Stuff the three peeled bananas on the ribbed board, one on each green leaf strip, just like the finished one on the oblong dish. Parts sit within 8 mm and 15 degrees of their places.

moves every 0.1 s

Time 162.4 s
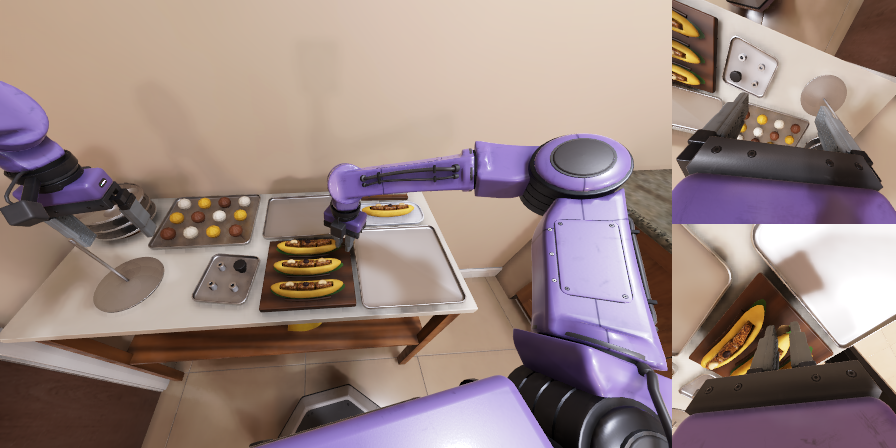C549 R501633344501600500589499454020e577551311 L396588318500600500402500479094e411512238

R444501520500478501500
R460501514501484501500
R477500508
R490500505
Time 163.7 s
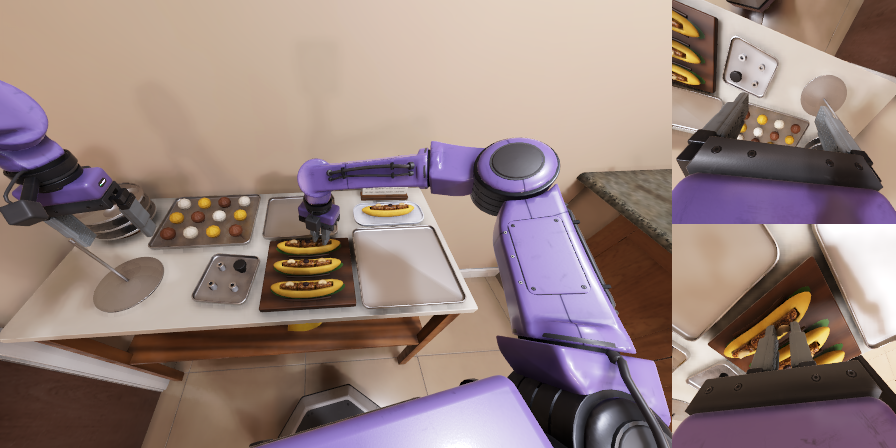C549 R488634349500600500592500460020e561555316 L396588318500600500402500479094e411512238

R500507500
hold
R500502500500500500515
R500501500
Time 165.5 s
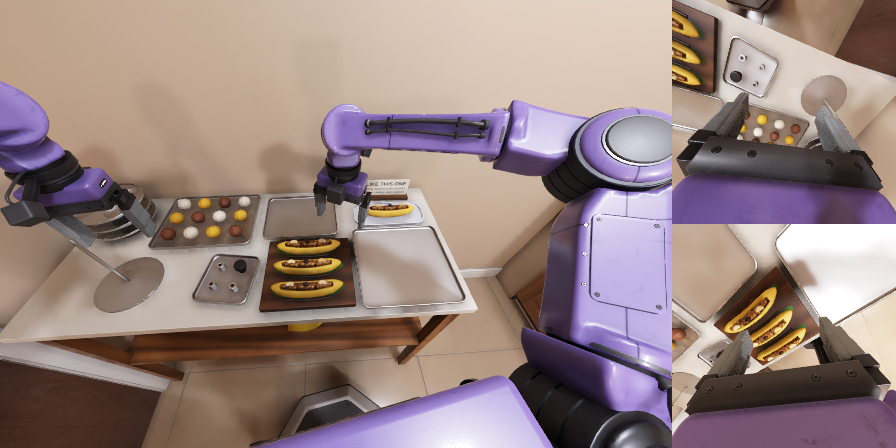C549 R503604343499600501591501459094e577541306 L396589318500600500402500479094e411512238

R540473482
R528486487
R515495493
R507499497e507503498
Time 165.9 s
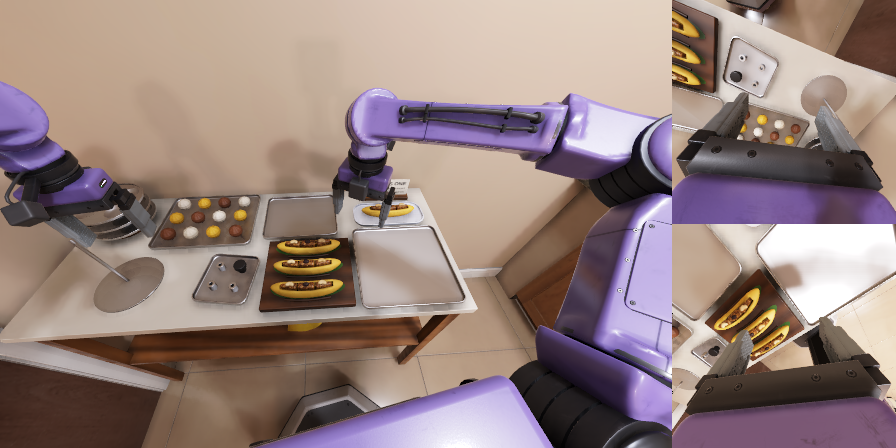C549 R512598339499600500591501459094e587539300 L396589318500600500402500479094e411512238

hold
hold
hold
hold
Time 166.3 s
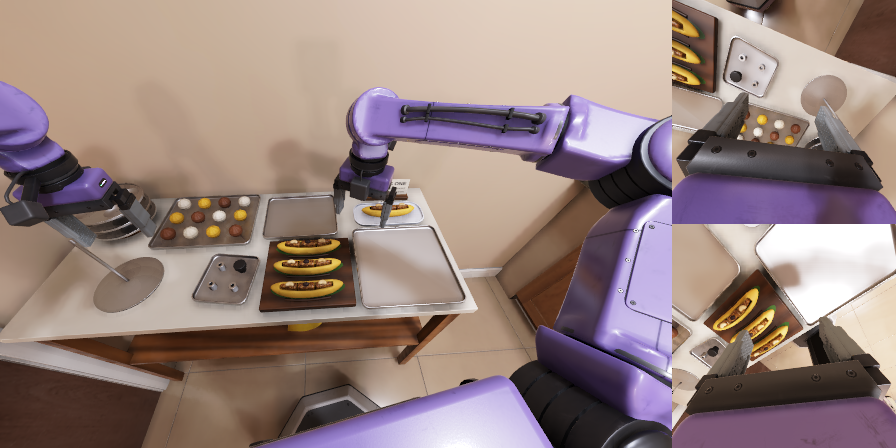C549 R512598339500600500591500459094e587540300 L396588318500600500402500479094e411512238

hold
hold
hold
hold
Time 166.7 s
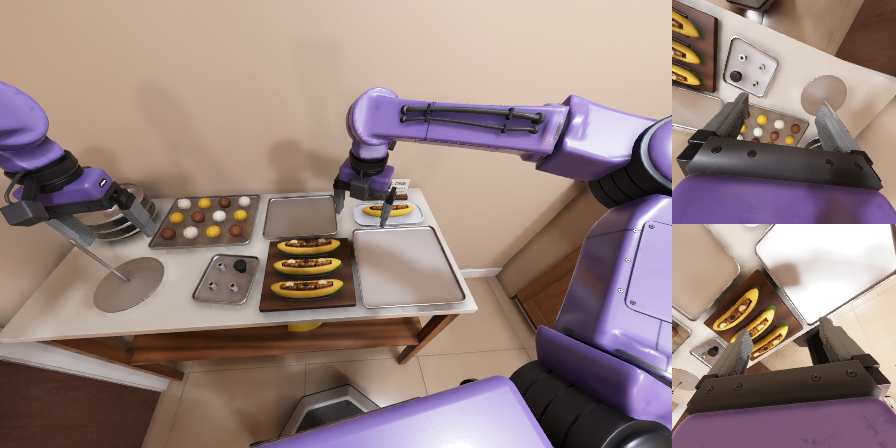C549 R512598339500600500591500459094e587540300 L396588318500600500402500479094e411512238

hold
hold
hold
hold
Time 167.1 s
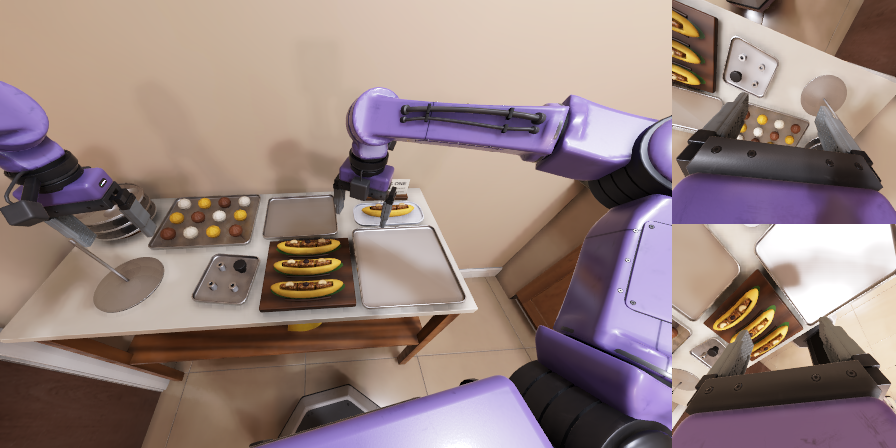C549 R512598339500600500591500459094e587540300 L396588318500600500402500479094e411512238

done
